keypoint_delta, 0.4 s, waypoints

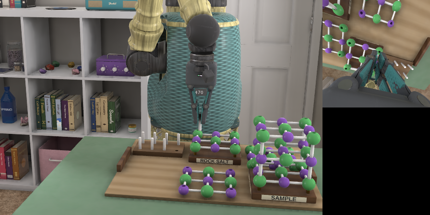R 108 349 1180, 0 100 1, -99 0 14, 7. Camera 490, 0 27 96, 100 -1 0

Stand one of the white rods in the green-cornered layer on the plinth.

R576501472495500501508500499
